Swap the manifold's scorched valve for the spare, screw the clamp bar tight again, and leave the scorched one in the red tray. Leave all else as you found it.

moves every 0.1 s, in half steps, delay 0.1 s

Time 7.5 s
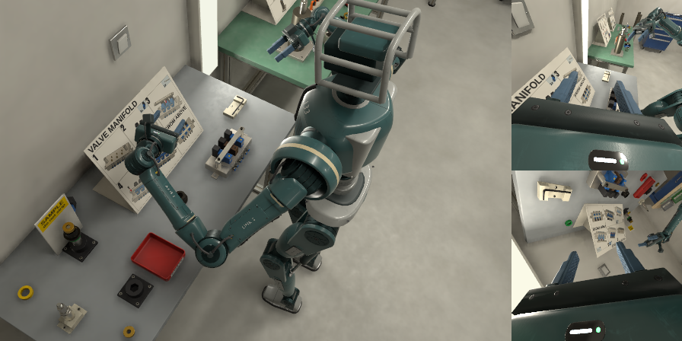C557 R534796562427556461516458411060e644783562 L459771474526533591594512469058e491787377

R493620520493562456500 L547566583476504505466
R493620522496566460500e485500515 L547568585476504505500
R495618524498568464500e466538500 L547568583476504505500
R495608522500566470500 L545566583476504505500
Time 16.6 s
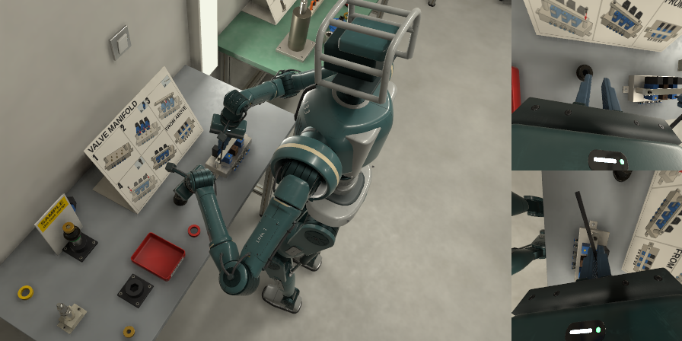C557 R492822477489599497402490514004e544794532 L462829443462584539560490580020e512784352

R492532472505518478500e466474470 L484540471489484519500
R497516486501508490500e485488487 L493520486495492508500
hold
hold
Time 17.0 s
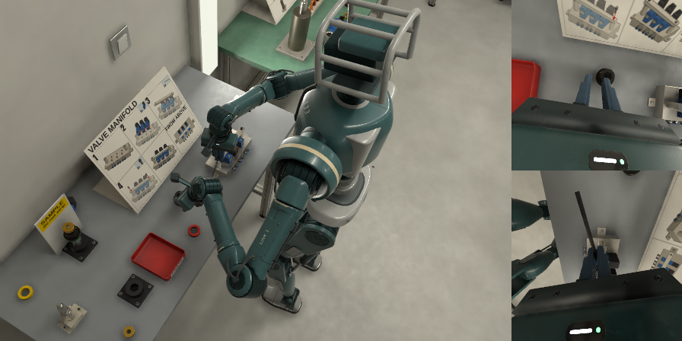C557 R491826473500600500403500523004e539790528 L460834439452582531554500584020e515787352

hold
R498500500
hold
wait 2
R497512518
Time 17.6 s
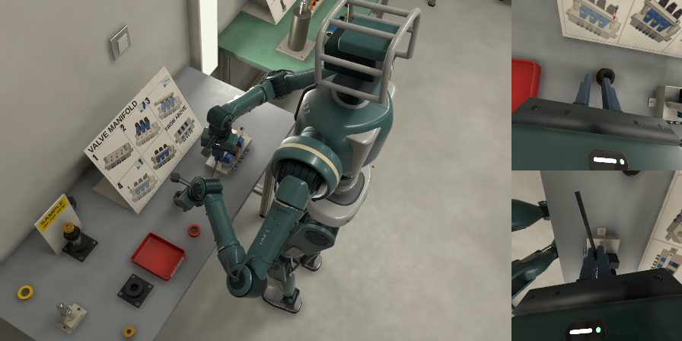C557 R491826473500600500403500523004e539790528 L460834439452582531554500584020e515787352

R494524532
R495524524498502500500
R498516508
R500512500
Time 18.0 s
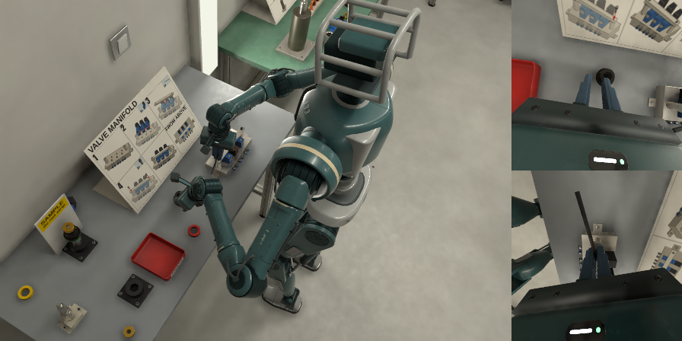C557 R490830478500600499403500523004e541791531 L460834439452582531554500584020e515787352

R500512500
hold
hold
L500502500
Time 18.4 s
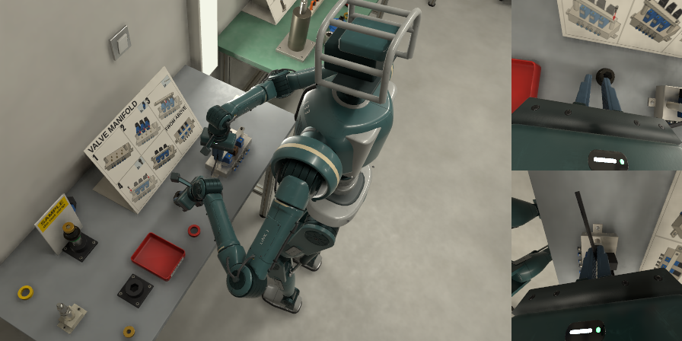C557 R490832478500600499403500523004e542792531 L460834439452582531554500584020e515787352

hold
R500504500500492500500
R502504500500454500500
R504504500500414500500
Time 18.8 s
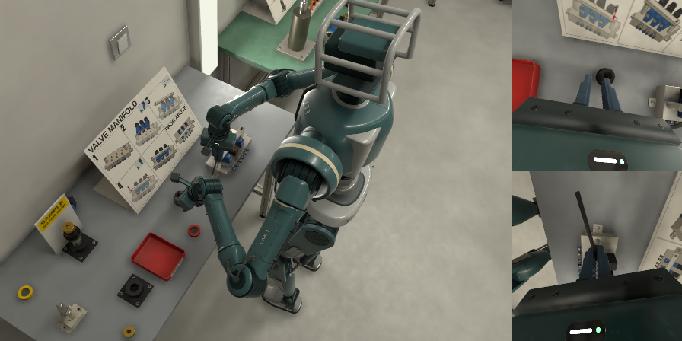C557 R490832478500600499401500517004e542792531 L460834439452582531554500584020e515787352

R504504502500394502500
R504500502500392502500
R504500504502392502500
R504500504502392502500
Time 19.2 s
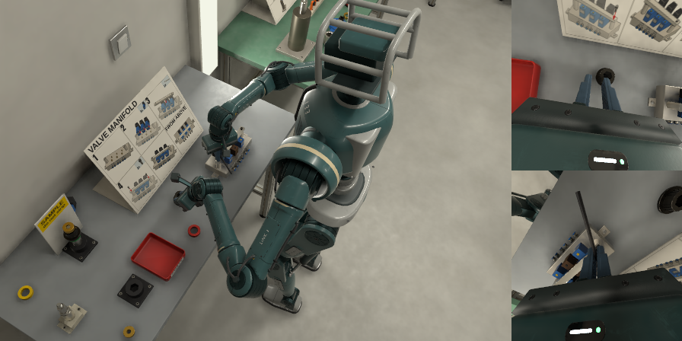C557 R491833478500600499418500443004e539786535 L460834439452582531554500584020e515787352

R502500504500392500500
R502500506500392500500
R500500506500392502500
R500500506500392502500
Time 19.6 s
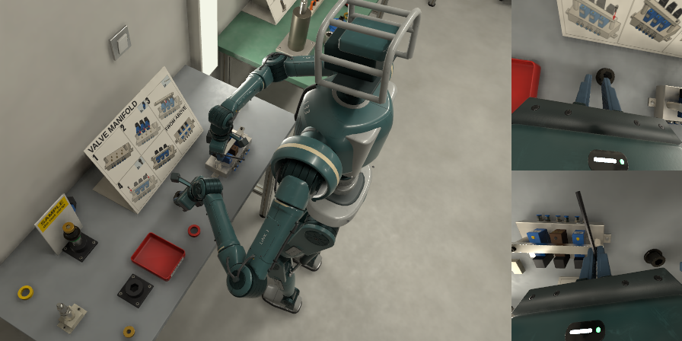C557 R492833479500600499486499401004e537780539 L460834439452582531554500584020e515787352

R498500506500392500500e494480506
R496500504502392500500
R496500504500392502500
R496500502500392502500
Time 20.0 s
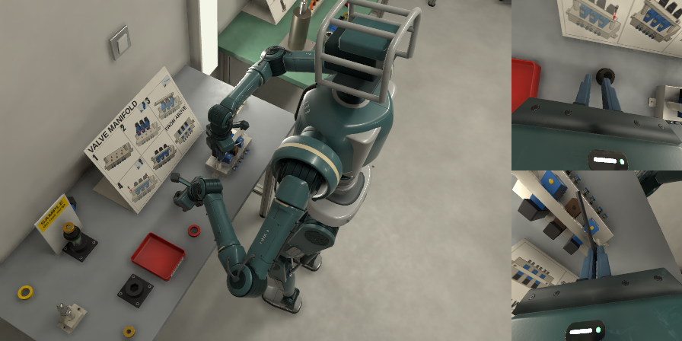C557 R491832480500600500563500422004e536775541 L460834439452582531554500584020e515787352

R494500502500392502500
R494500500500392500500
R494500500500392500500
R494500498500392502500
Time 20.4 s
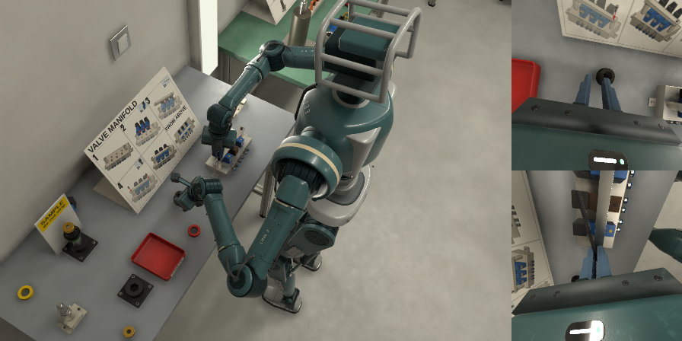C557 R490832481500600500600500493004e534770542 L460834439452582531554500584020e515787353

R496500496500392502500
R496500496500392500500
R496500494500392500500
R498500494500394500500
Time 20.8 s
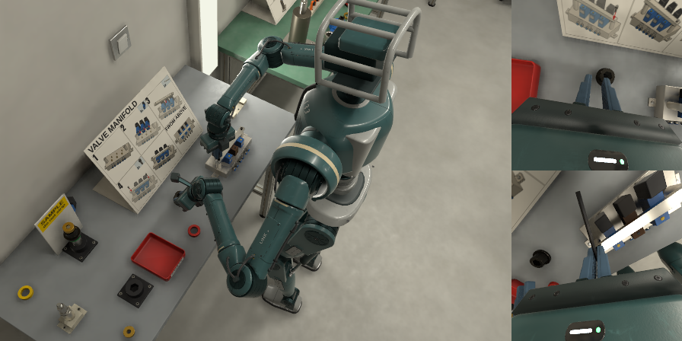C557 R489832480500600500566500575004e532764541 L460834439452582531554500584020e515787353

R500500494500392500500
R500500492500392500500e496496494
R502500492500392500500
R502500494498400500500
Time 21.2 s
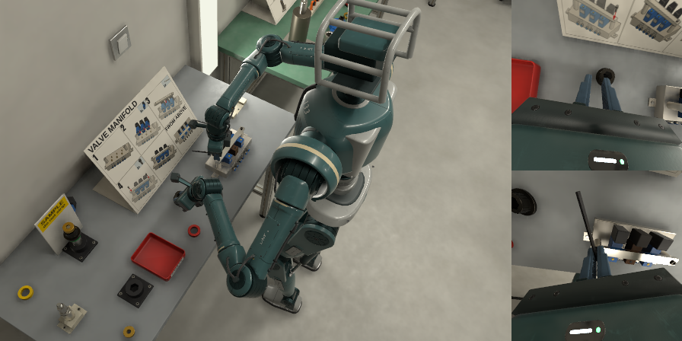C557 R488832479499600500490500600004e531762540 L460834439452582531554500584020e515787352

R502500496498438500500
R502500498500478500500
hold
hold
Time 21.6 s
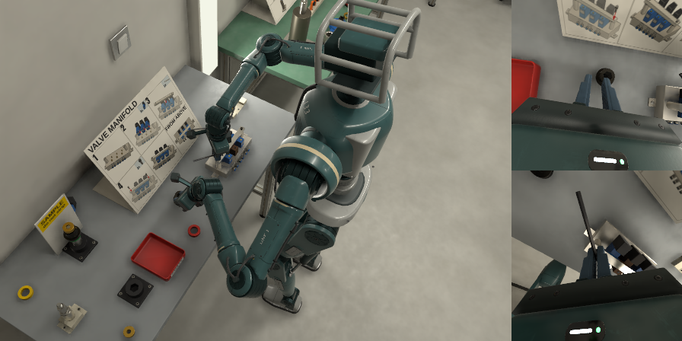C557 R489832479499600500463500593004e530761540 L460834439452582531554500584020e515787352

R502486500500506498500
R504474504500518498500
R515476521500552500500
R525490543500584500500
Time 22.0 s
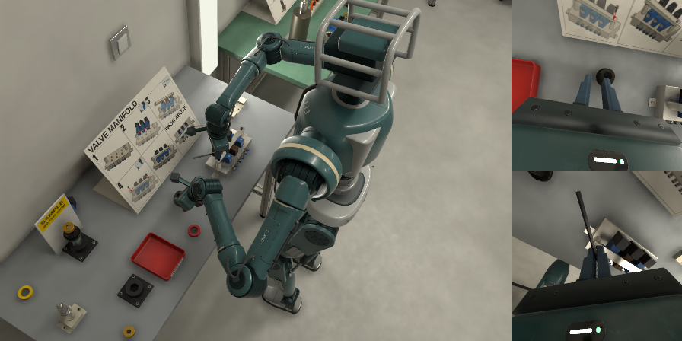C557 R489829479500600500473500596004e530760540 L460834439452582531554500584020e515787352

R531496552498596500500
R533496552500600498500
R533494550500600498500
R531496550500600498500
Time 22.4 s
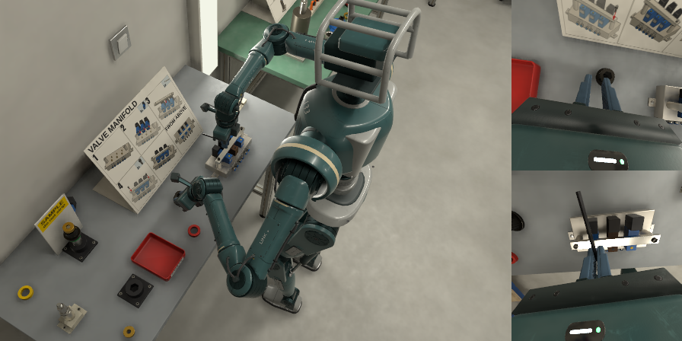C557 R497827492500600500553501585004e538761554 L460834439452582531554500584020e515787352

R531496552500600498500
R533496550500600498500
R533496550500600500500
R531498550502600500500
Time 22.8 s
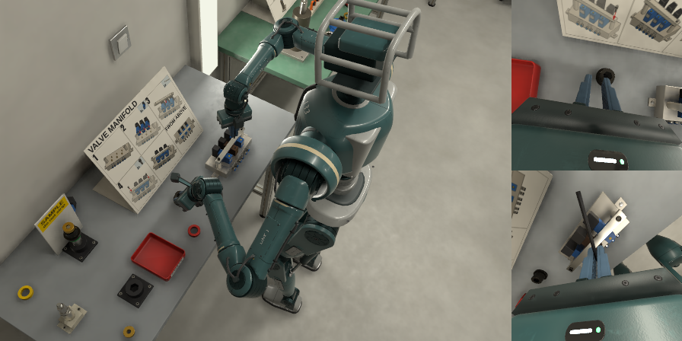C557 R503827502500600499594500534004e545762562 L460834439452582531554500584020e515787352

R531500550500600498500
R531504550500598498500
R529504546500592500500
R526504538500580500500
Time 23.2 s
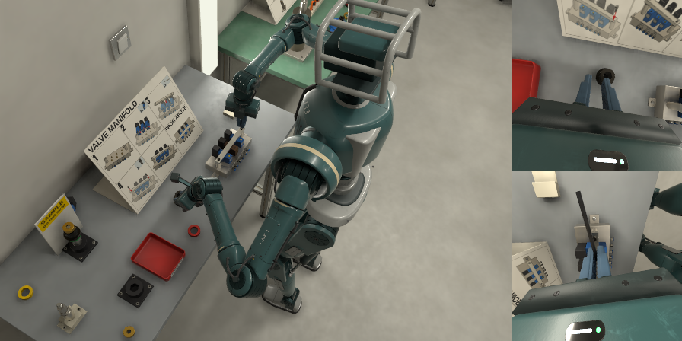C557 R511827514500600500589500454004e558765572 L460834439452582531554500584020e515787352

R518504527500556498500
R509504515500530498500
R504502506502512500500
hold
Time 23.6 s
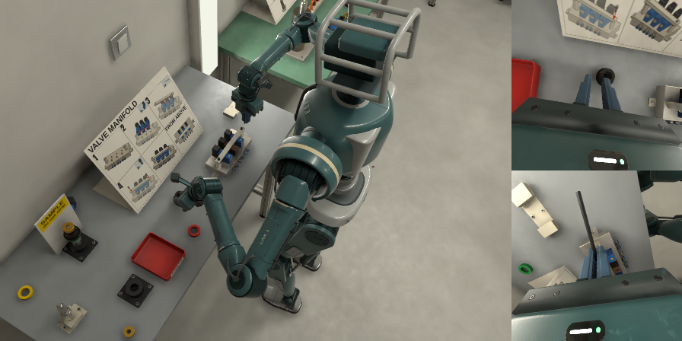C557 R513828518500600500572500431004e562766575 L460834439452582531554500584020e515787352

R500500500500500500500
hold
hold
hold
R489510491500508500500
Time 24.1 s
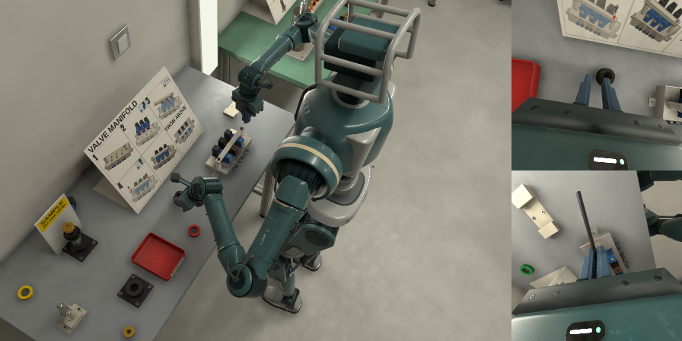C557 R513828518500600500572500431004e562766575 L460834439452582531554500584020e515787352

R479520483500514500500
R485518487
R496512496500502500500
R500512500
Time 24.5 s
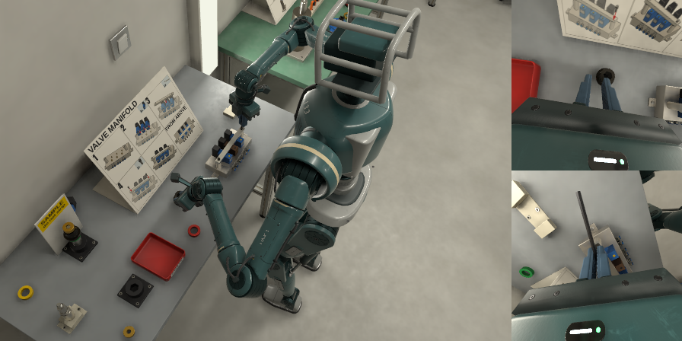C557 R510831516500600500568500426004e560768572 L460834439452582531554500584020e515787352

R500514500
hold
hold
R498508502500458500500
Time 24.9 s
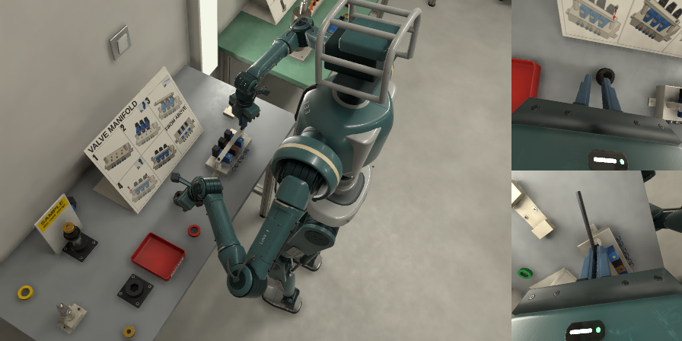C557 R511832516500600500568500426004e560769572 L460834439452582531554500584020e515787352

R496508504500418500500
R494508502502402500500
R494508502502400500500
R494508500500400500500
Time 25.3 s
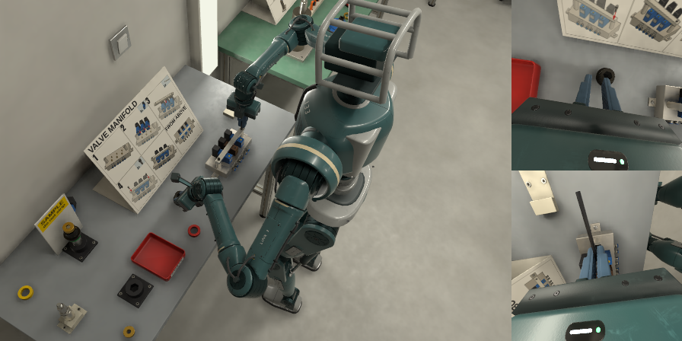C557 R510832516500600500597500476004e558766572 L460834439452582531554500584020e515787352

R494508500500400500500
R496508498500400502500
R496508498500400502500
R496508496500400500500
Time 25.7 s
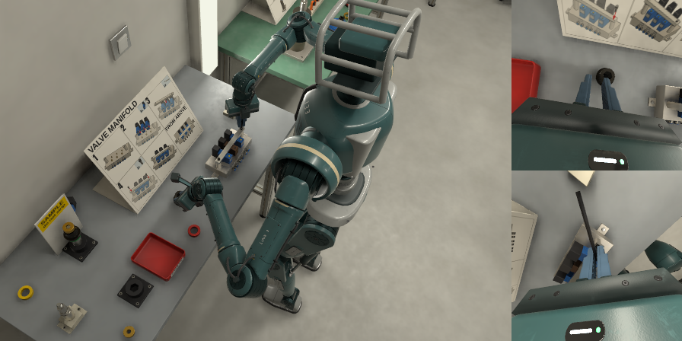C557 R509832516500600500592500540004e557763572 L460834439452582531554500584020e515787352

R498508496500400500500
R498508496500400500500
R500508496500400500500
R500508494500400500500
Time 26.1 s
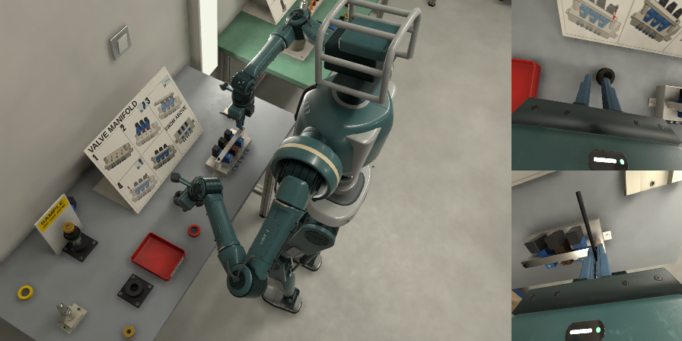C557 R508832515500600500532500595004e555759571 L460834439452582531554500584020e515787352

R502508496500406502500
R502508498500442502500
R502508500500480500500
hold
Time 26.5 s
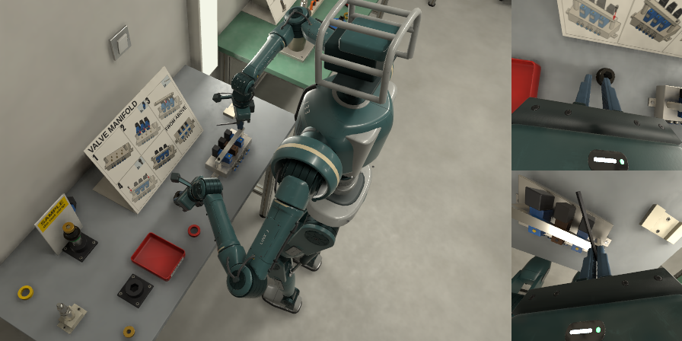C557 R508832514499600500479500598004e554758571 L460834439452582531554500584020e515787352

hold
R502494500500504500500
R502478506500516500500
R510462531503548510500
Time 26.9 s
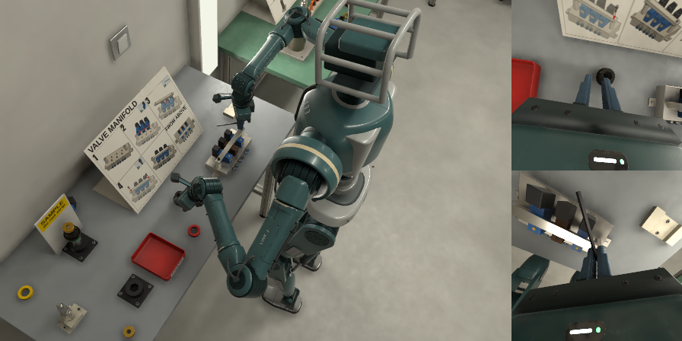C557 R508831514499600500480500598004e554758571 L460834439452582531554500584020e515787352

R520456559505578520500
R525460573504590526500
R525468575500592528500e585484543 L502498504496504500497
R525484575494594530500 L511492519480526503500
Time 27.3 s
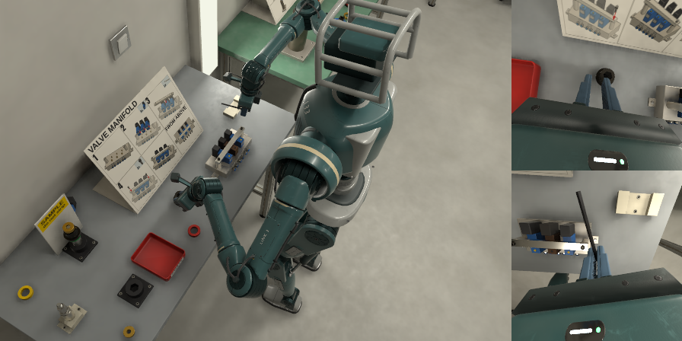C557 R511823525487599505530499595004e565754579 L460834439452582531554500584020e515787352

R527498576490592533500 L524484535464552504500
R529510580486590535500 L531480544458564505500
R527516580482590537500 L531480546458566503500
R527518580476588538500 L531480544460568500500
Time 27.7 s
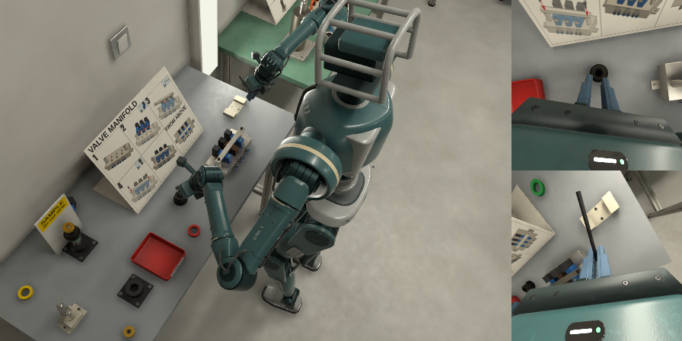C557 R518822545467593514586524546004e593756587 L465831447460588526581521555017e504789362

R527516580472584540500 L531480544462570500500
R529516582471584542500 L531482544466570498500
R529516574470576540500 L531482544468572496500
R517510545480546525500 L531486544470572496500
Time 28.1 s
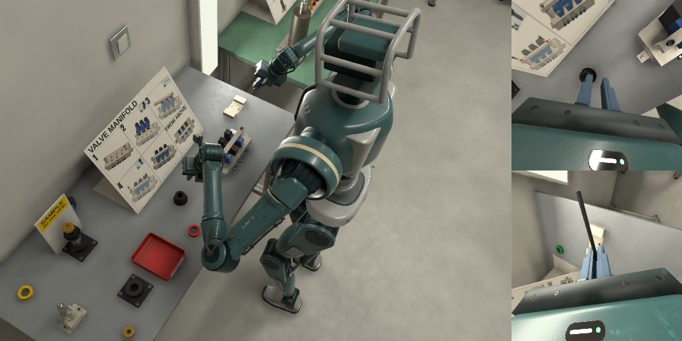C557 R524826563451585522583553480004e615756586 L472826457472594518596529499017e493790375

R505502516493516510500 L531492544472572494500
L531500546475574491500
L531504546477574491500
L531510546479574489500
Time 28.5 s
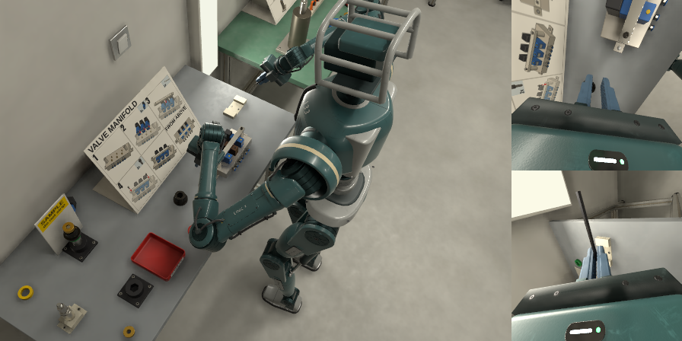C557 R525826567447582523574558466004e617756585 L478825467485598510580518443017e486788390

L531514544481574487500
L531514542485570487500e491500557
L526512536489562489500
L518508525494542492500
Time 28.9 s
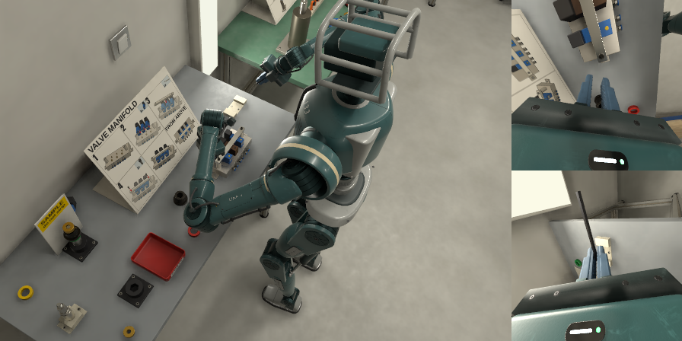C557 R525826567447582523575558467004e617755585 L485828477497600502539503408017e483787403

L509504513498522496500
L504502506500510496500
hold
hold
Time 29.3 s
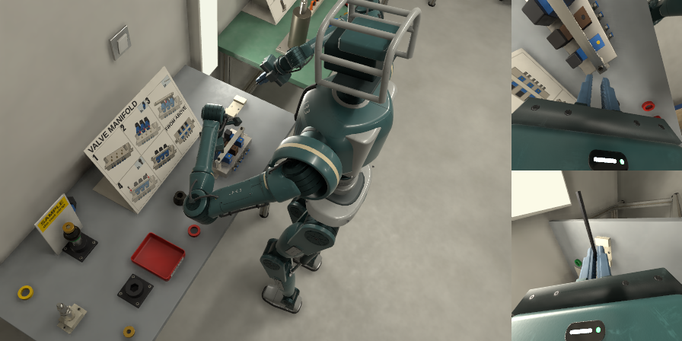C557 R525826567447582523575558467004e617756585 L487829479500600500523500403017e482787405

hold
hold
L506504500500536500500
L510508499500574500500
L512510501500590500500
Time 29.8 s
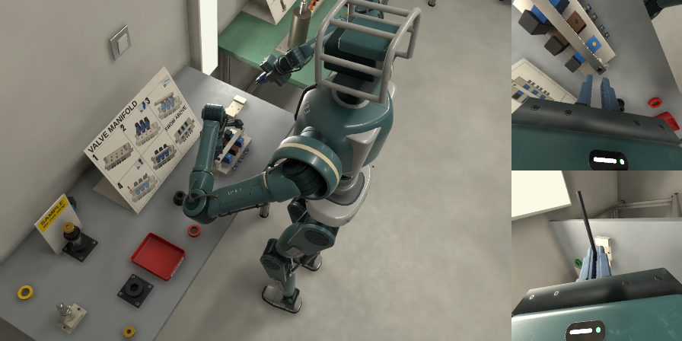C557 R525826567447582523575558467004e617756585 L488830479500600500497500400017e481785405

L512510501500590498500
L512508499502588498500e494490498
L510510499502586498500
L508514500500576500500
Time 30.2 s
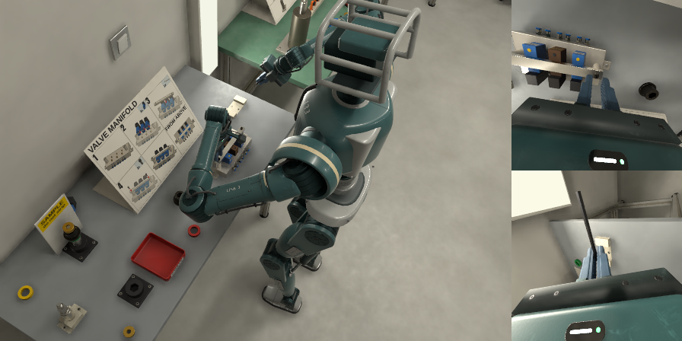C557 R525826567447582523575558467004e617756585 L490832479501600500441501419017e480783405

L504516502500562500483
L502512502500536500500
L500504500
hold
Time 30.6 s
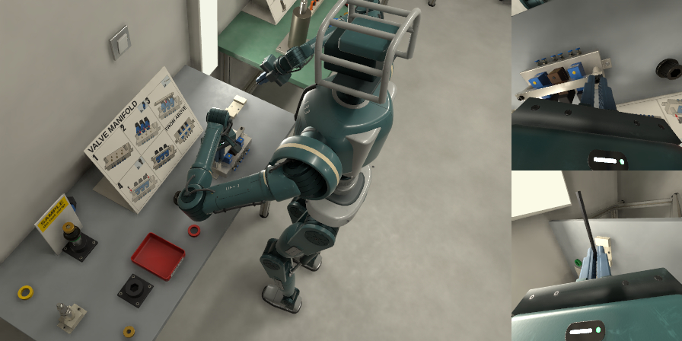C557 R525826567447582523575558467004e617756585 L491834479500600500416500446008e479781405

L500502500500492500500
L500502500500450500500
L502502500500406500500
L502502500500386500500e520532497
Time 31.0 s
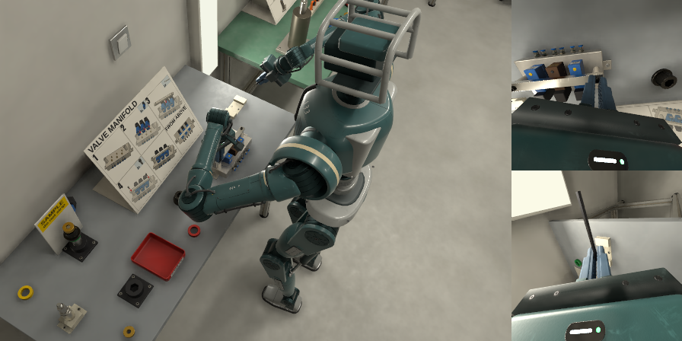C557 R525826567447582523575558467004e617756585 L491834479500600500440500420008e480783405

L502502500500380500500
L502502500500380500500
L502502500500380500500
L502502502500380500500
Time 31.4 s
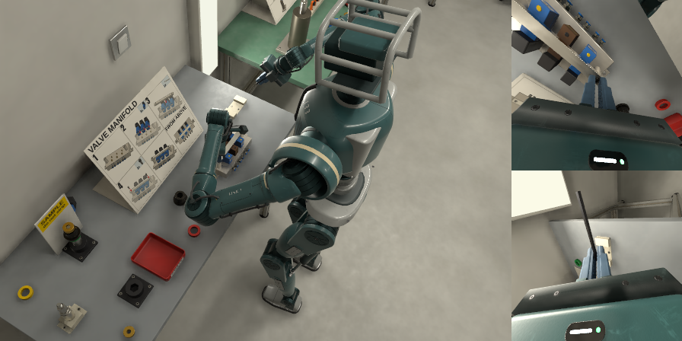C557 R525826567447582523575558467004e617755585 L491834479500600500514500401008e483788405

L502502502500380500500e512518503
L502502502500380500500e500502500
L502502502500380500500e500500500
L502502504500380500500e502502500
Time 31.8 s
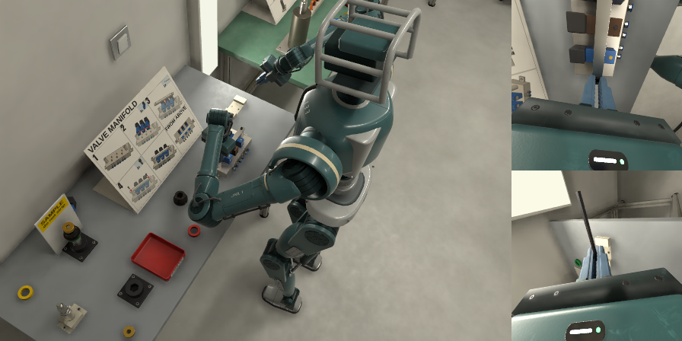C557 R525826566447582523575558467004e617756585 L491834479500600500586500449008e485791405

L500502504500382500500e498498500
L500502504500382500500e500502500
L500502504500380502500e502502500
L500502504500380502500e502502500
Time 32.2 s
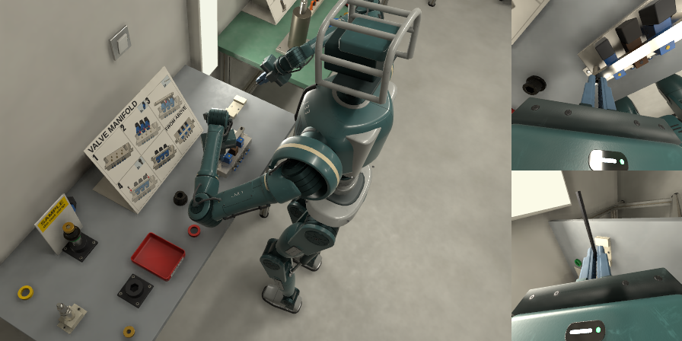C557 R525826567447582523575558467004e617756585 L491834479501600499589500545008e485791405

L498502504500380502500e502502500
L498502502500380500500e498498500
L498502502500380502500e500502500
L498502502500380502500e502504500
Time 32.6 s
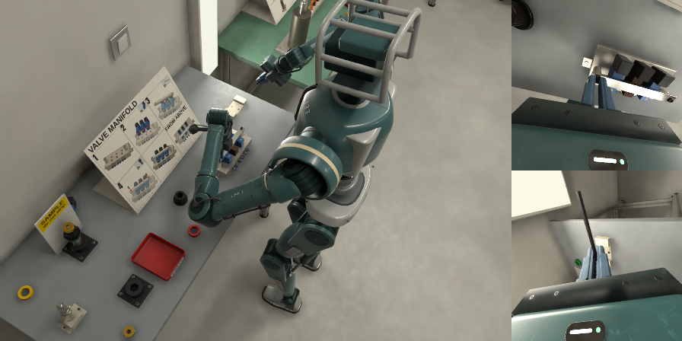C557 R525826567447582523575558467004e617756585 L491834479501600500532500595008e485791405

L498502502500380502500e500500500
L498502502500380500500e504504500
L498502500500388500500
L498502500498430500500
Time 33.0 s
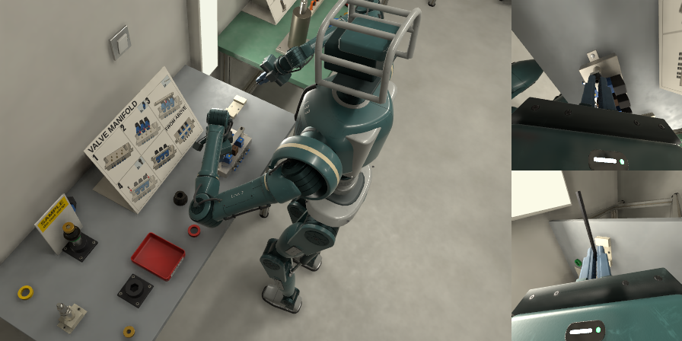C557 R525826567447582523575558467004e617756585 L491834479501600501439500579008e487793405

L498502500498474500500
hold
hold
L498502500500498500515
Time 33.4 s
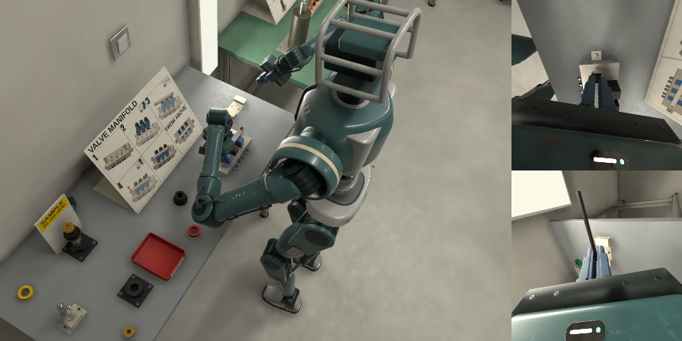C557 R525826567447582523575558467004e617756585 L491834479501600500430501572008e487794406

L498502500500498500509
hold
hold
L500500500500508502500
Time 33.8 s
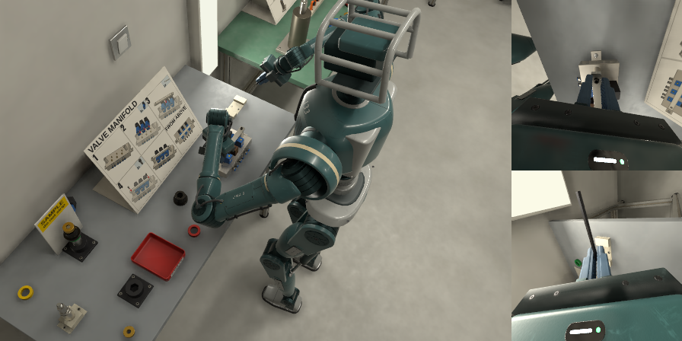C557 R525826567447582523575558467004e617756585 L491834480501600500430501571017e488794406

L500500500500550500500
L500498500502594500500
L500498500502614500500
L500500500502618500500
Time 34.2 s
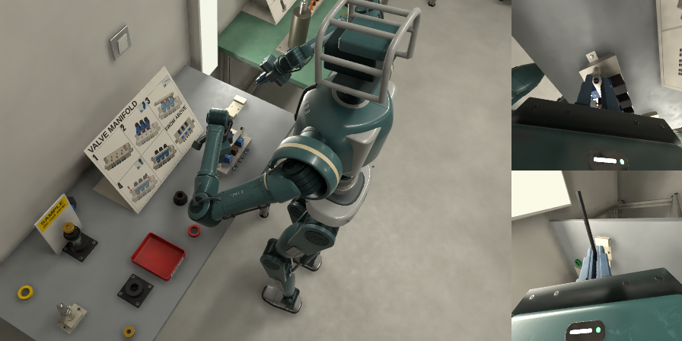C557 R525826567447582523575558467004e617756585 L491834480500600500481500598017e484789405

L500500500500618498500
L500500500500618500500
L500500500502618500500
L500500500502618498500
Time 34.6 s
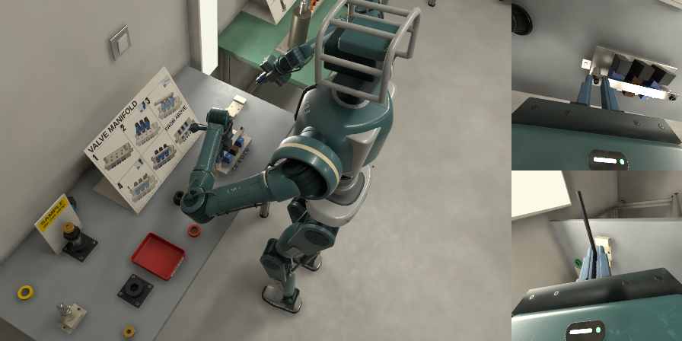C557 R525826567447582523575558467004e617756585 L491834479501600500565499576017e480783405

L500498500500618500500
L500498500500618500500
L500500500502618498500
L498500500502618500500
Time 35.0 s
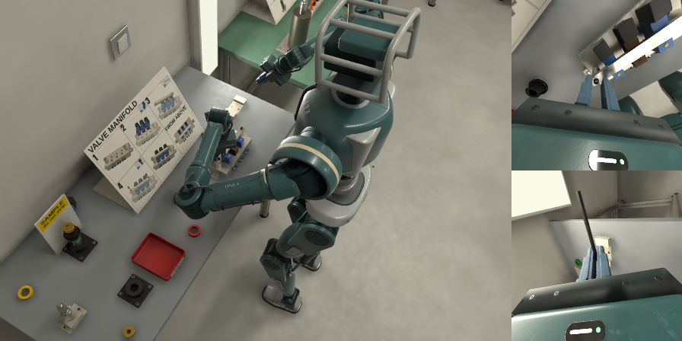C557 R525826567447582523575558467004e617756585 L491834479501600500600499497017e477777405

L500500500502618500500
L500500500500618500500
L500500500500618500500
L500500502500618500500
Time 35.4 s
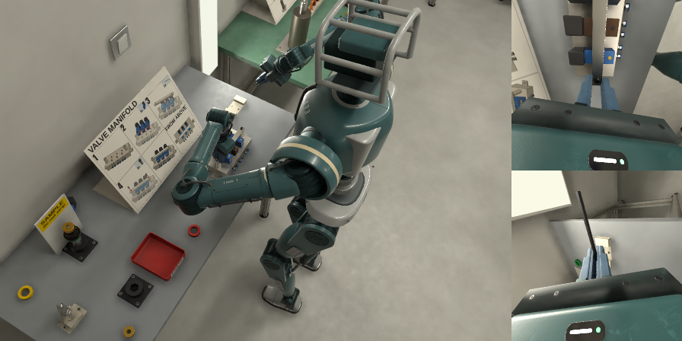C557 R525826567447582523575558467004e617756585 L491834479500600500560500420017e475772406

L500500500502618500500
L500500500500618498500
L500500500500618500500
L500498500502618500500
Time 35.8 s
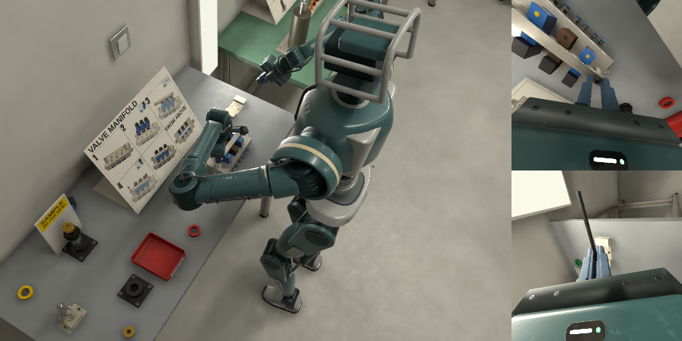C557 R525826567447582523575558467004e617756585 L491834479500600500475500403017e473767407

L500498500500618500500
L500500500500610500483
L500500502500568500500
L500500500500524500500
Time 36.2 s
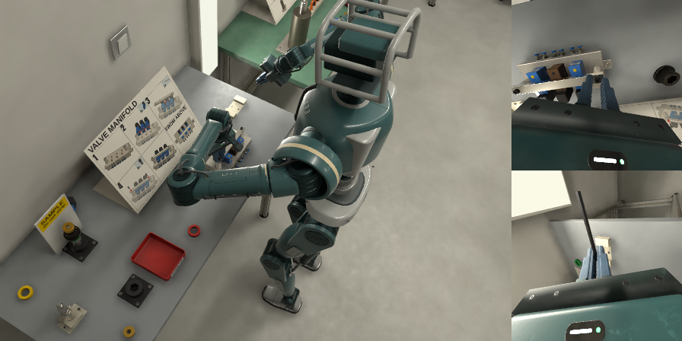C557 R525826567447582523575558467004e617756585 L491834479500600500416500445010e472764408

hold
L500500500500492500500
L500500500500450500500
L500500500500404500500
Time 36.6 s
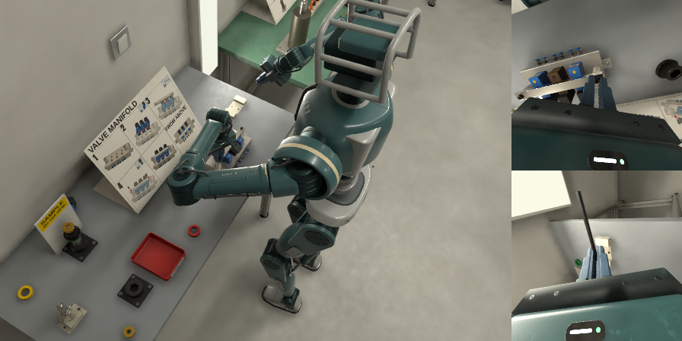C557 R525826567447582523575558467004e617756585 L491834479500600500425500434009e472764408

L502500500500386500500
L502500500500384500500
L502500502500382498500
L502500502500382498500
